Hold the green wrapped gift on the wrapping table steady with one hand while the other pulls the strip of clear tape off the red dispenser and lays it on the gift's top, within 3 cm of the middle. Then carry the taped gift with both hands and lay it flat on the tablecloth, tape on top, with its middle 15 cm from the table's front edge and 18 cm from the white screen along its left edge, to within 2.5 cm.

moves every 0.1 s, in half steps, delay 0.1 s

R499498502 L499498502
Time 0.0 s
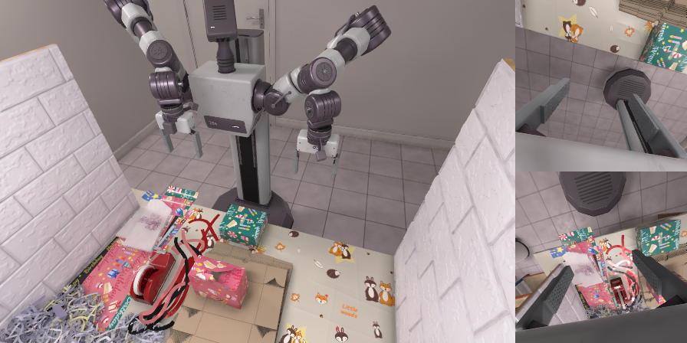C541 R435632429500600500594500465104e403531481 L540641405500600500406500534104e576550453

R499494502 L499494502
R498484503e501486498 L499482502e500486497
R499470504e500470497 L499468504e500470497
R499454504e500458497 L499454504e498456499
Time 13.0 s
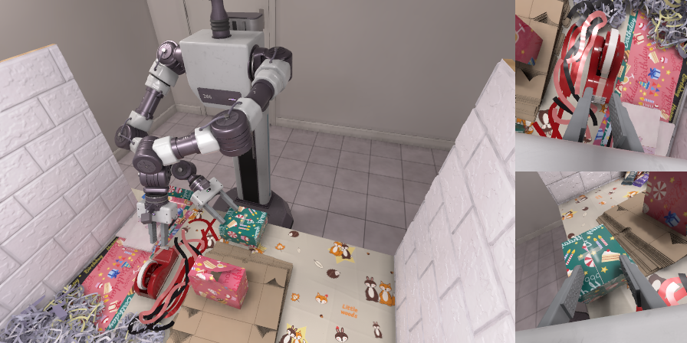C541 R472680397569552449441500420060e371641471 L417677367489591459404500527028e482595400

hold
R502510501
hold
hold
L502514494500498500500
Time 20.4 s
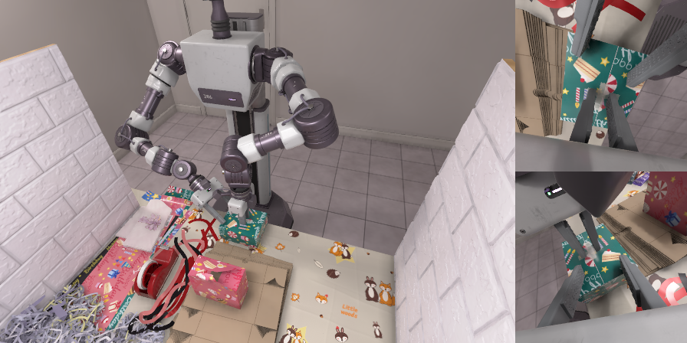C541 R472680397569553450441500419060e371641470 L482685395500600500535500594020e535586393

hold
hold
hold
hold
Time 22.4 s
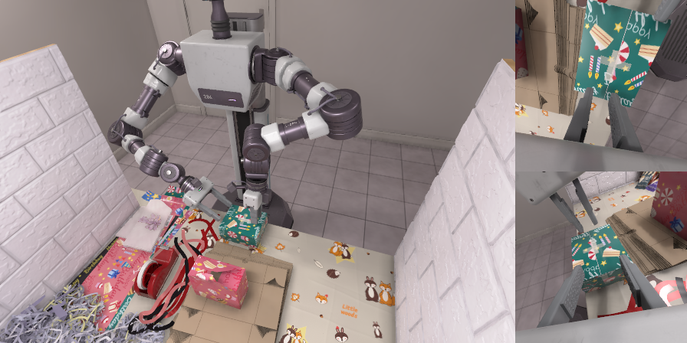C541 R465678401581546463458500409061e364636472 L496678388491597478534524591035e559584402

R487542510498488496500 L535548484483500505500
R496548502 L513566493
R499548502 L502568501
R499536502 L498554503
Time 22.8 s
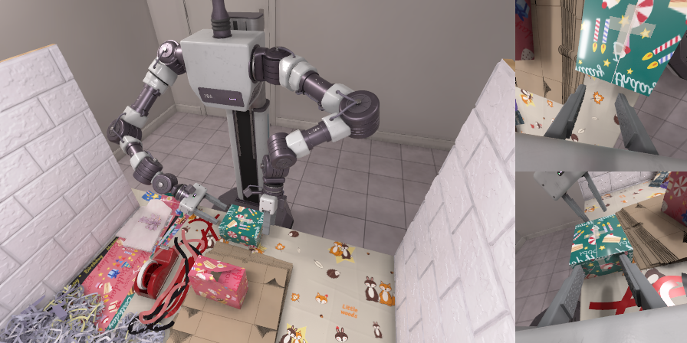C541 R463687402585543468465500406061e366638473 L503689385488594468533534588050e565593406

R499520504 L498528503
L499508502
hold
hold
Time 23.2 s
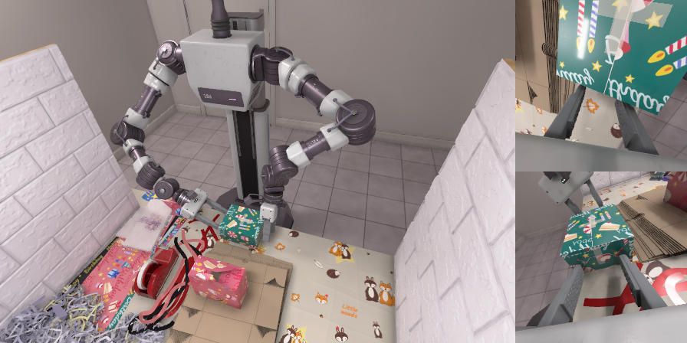C541 R463690402585543468465500406061e367639473 L502695385488594468533534588050e565595407

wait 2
L498498503
L495498503
hold
L498498503
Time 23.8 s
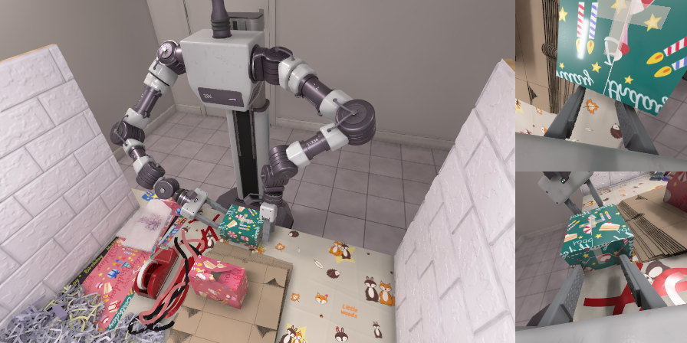C541 R463690402585543468465500406061e367639473 L502695385488594468533534588050e564595407

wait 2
R510496497500498500500 L492498507
R519496495 L484498510500498500500
R523498493 L479498511
R518500496 L481498508
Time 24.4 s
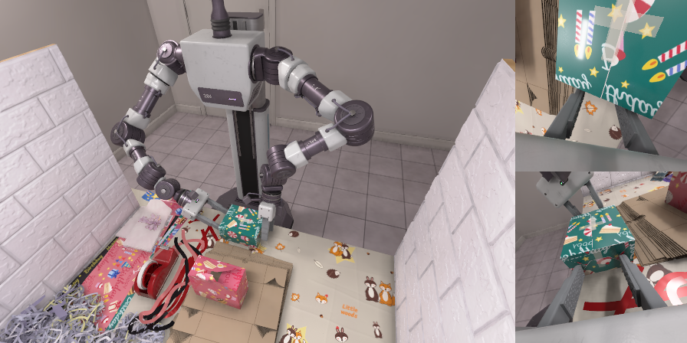C541 R465690401585543469466500406061e368639471 L501694386488594468533534588050e563595406

L484498508
R514498498498500499500 L485496506e485496490
R514488498 L485486506
R515474497 L486474504
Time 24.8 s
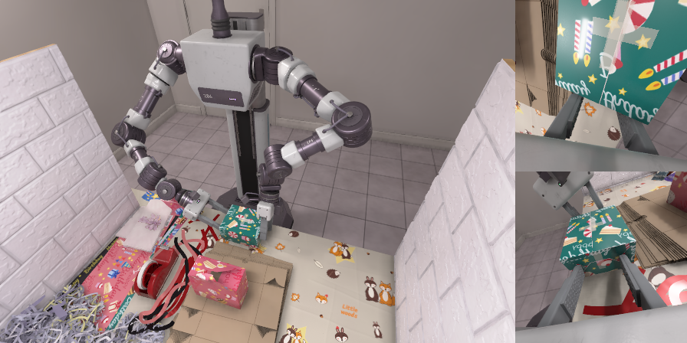C541 R465690401585543469466500406060e368639471 L500694386489594468532534588050e561595404

R522456495 L493460502
R535450492 L505454497500502503500
R563462478498504499500 L532466482500504503500
R590480466498506499500 L559484467499506502500
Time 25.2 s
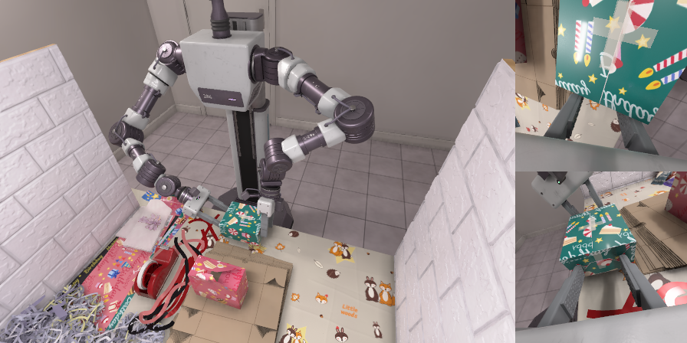C541 R467684400584544469466500406060e368637469 L501688385489594468533534588050e564591405

R607490462498508496500 L574496461500508503500
R608492460498508496500 L575498460500508503500
R607494462498510496500 L572498460499508502500
R605494460497510498500 L571496459499508502500e536488536
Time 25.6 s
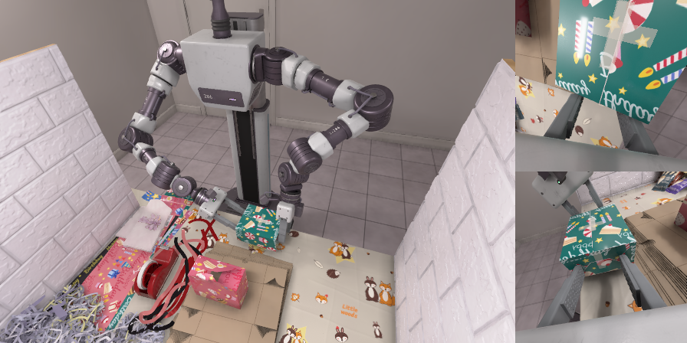C541 R484683393583544466462500408060e380640462 L517687377487594469537534587050e578589416

R605494460498508499500 L571498462499508502500
R606492459498508499500 L572498460499508502500
R605492460500510497500 L571498462500508503500
R605494460498510496500 L571498462500510503500
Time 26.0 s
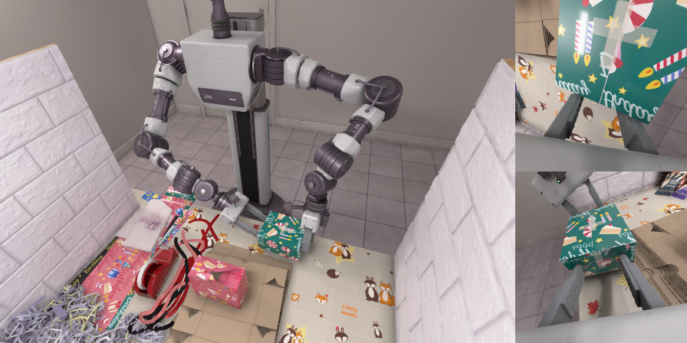C541 R502684386581544461457500410060e397642455 L535687368486594469541534585050e585587424

R598498463498508496500 L564504464499508502500
R591504465498508499500 L559510467499508502500
R576506471498508499500 L545512475
R561506477 L531512483499506502500
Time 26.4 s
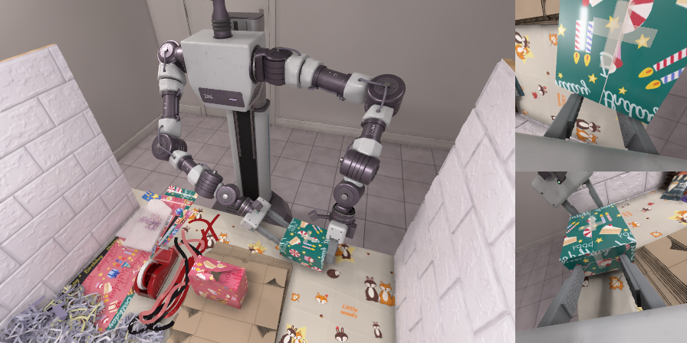C541 R521686378579544456452500413060e420640450 L553689358484594470546534582050e587588426

R538500487 L508506496
L492500504
hold
L484496508
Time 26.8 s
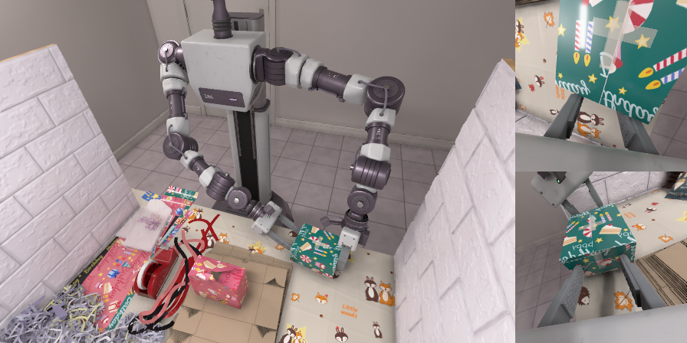C541 R526687376578544455450500413060e424639449 L557691355484594470547534581050e587588426

hold
hold
hold
Re520504500
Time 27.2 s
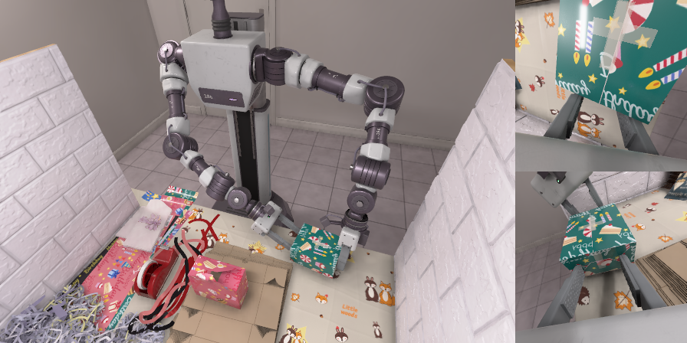C541 R526687376578544455450500413060e425639449 L557691355484594470547534581050e587588426

Re516508500 Le497504495
Re512512497 Le500508497
Re511512493 L484494508e500514500
Re509514492 Le503520502
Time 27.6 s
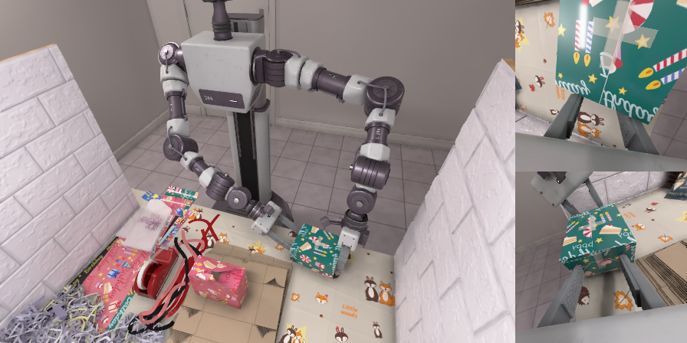C541 R526687376578544455450500413060e424642449 L557691355484594470547534581050e587590427

Re507518491 Le503522502
R512488497e506520489 Le503524502
Re506522489 Le503528502
Re507524488 Le503530505
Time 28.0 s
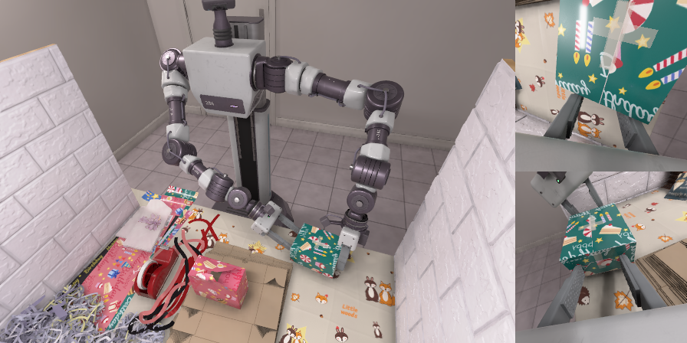C541 R526687376578544455450500413060e422646448 L557691355484594470547534581050e588593428

Re506526487 Le503532505
Re507526485 Le502534504
Re508526486 Le502534504
Re508526486 Le502536501
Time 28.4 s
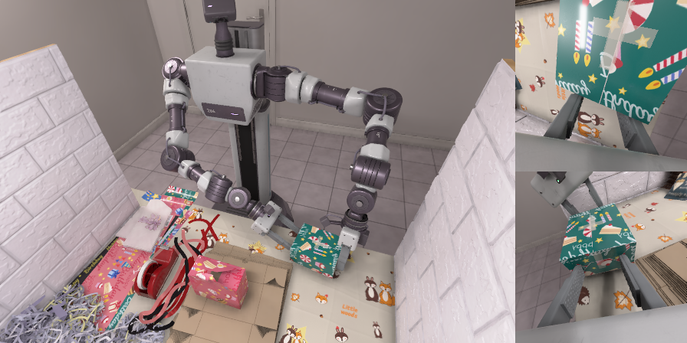C541 R526687376578544455450500413060e419654446 L557691355484594470547534581050e590601430

Re510524485 Le502536501
Re510524485 Le500536500
Re511524486 Le498536499
Re511522486 Le498536499
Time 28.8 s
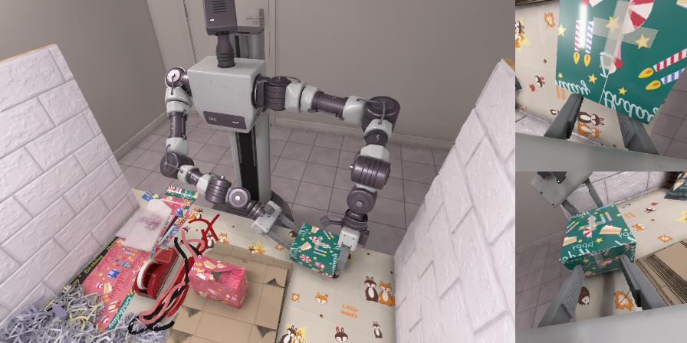C541 R526687376578544455450500413060e418660443 L557691355484594470547534581050e591608432

Re513522487 Le497534498
Re514522486 Le498532496
Re514522486 Le498534496
Re514522486 Le497536495
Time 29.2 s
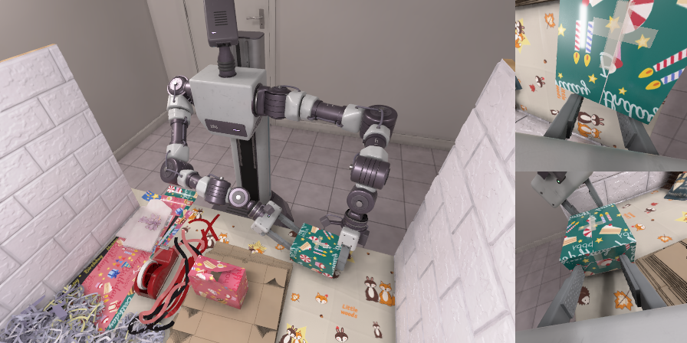C541 R526687376578544455450500413060e417664442 L557691355484594470547534581050e591613432

Re516518487 Le497532495
Re516514490 L487498507e495526493
R515492497e515510491 Le495520493
Re516508492 Le495516493
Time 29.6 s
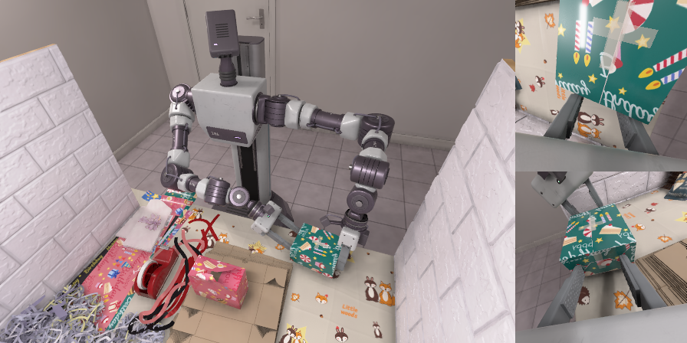C541 R526687376578544455450500413060e417669439 L557691355483594470547534581050e591621432

Re515508494 L485496509502502501500e495514493
Le497508495
L485498509
hold
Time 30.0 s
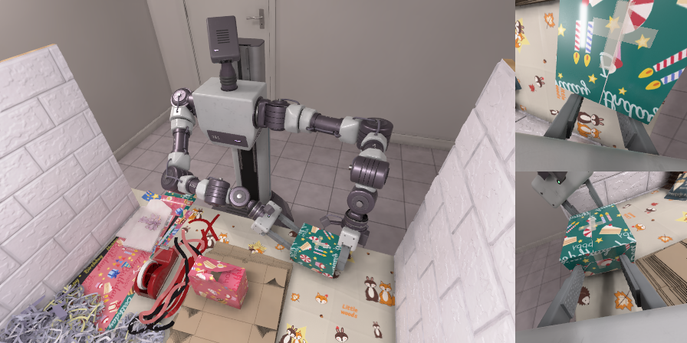C541 R526687376578544455450500413060e417670438 L557691355484594470547534581050e591623432

hold
Re511492496
Re503476487
Re498460480
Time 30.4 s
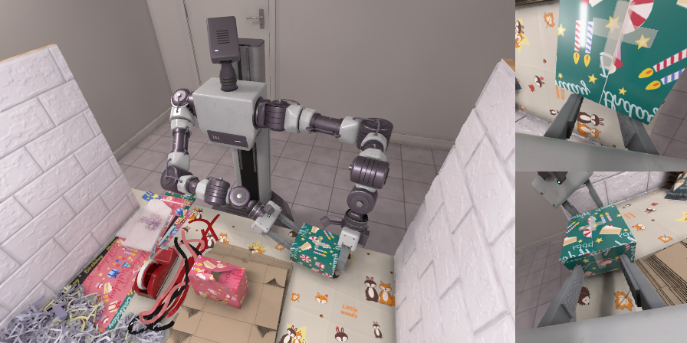C541 R526687376578544455450500413060e416668437 L557691355484594470547534582050e591623432

Re496454479
R516492492e503452480 L488496503500502500500
R526490480e525456481 L500494490498502496500
R536488464e547464486 L512492471495502491500
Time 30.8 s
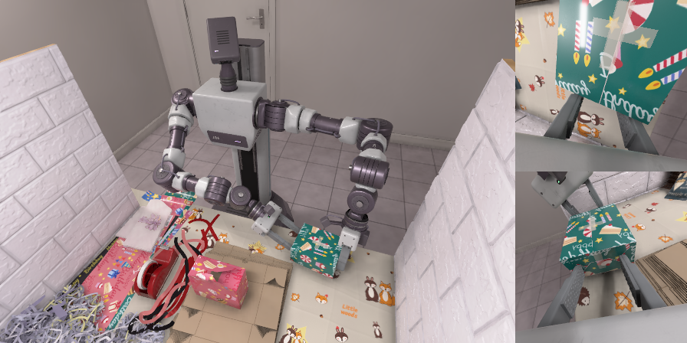C541 R526687375578544455450500413060e413662434 L558691355484594470547534581050e591623432

R542486449498504496500 L519492454493504489500
R540486440498508496500 L515494438494508488500
R531486435498514496500 L502496430494514488500
R519494441498516496500 L488502432493516489500
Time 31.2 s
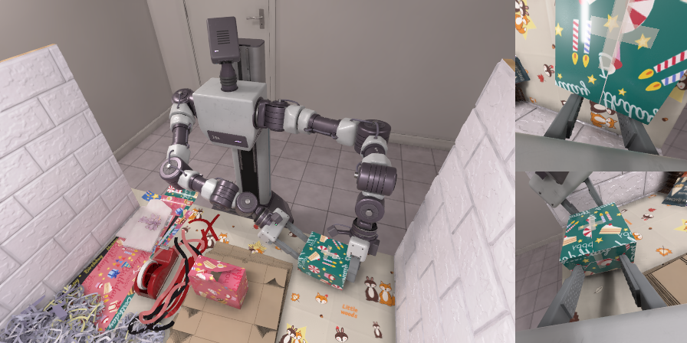C541 R532687365577544453448500415060e421656432 L563689343490594467552534579050e587621426

R513504454498514496500 L480512451495514493500
R511512470498510496500 L481520472
R512512484 L486522492498506499500
R513508493 L488518503
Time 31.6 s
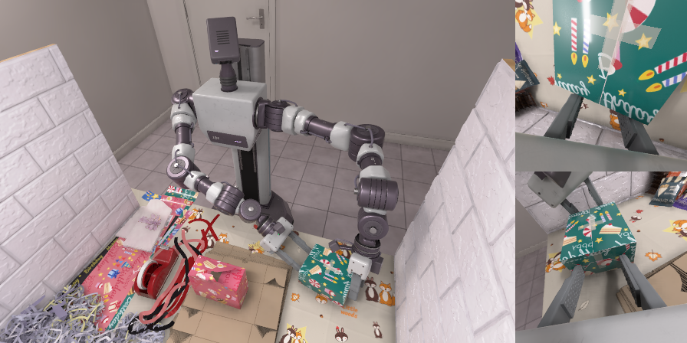C541 R532690357573544448441500419060e428655432 L562692333490593465558533574050e579620418

L487510507
hold
L485504509
hold
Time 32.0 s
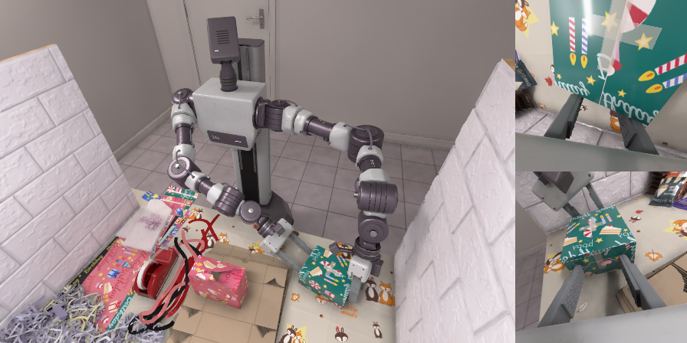C541 R532690357573543447441500419060e428656433 L562694333490593465559534574050e579621417

R506502499 L489500507497502498500
R497500508 L498498499493502489500
R487496513 L508490493488502486500
R479486517 L511472499
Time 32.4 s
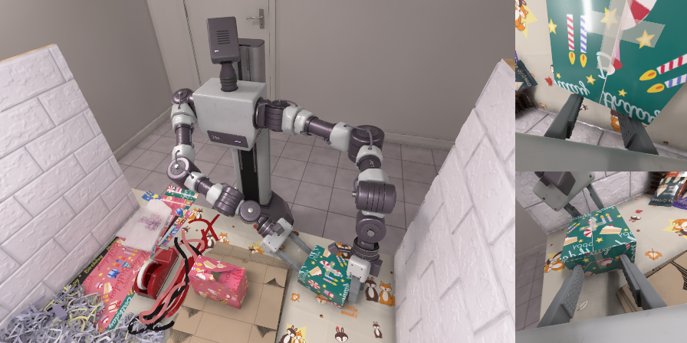C541 R531690358573542447441500419061e427657433 L562694332494593463561533572050e579621417

R471472521 L510448510494500495500
R466460527 L506428518
R461454530 L503420525497500500500
R460452532 L504428537491500508500
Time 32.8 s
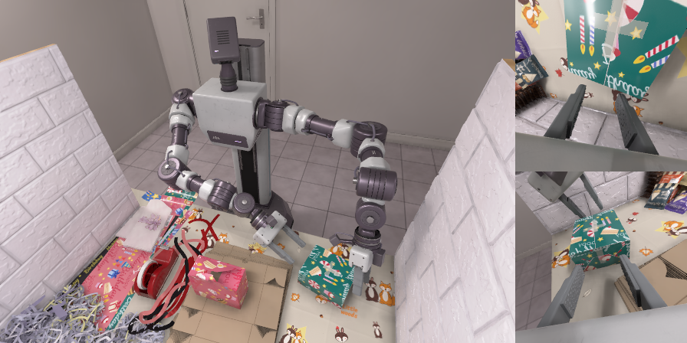C541 R526684362573542446441500419061e419656432 L564683334496591460562534571050e581619420

R460454532 L504440549482500514500
R461452530 L506450561475500519500
R464454530 L503458564474500520500
R467460525 L501466554476500517500
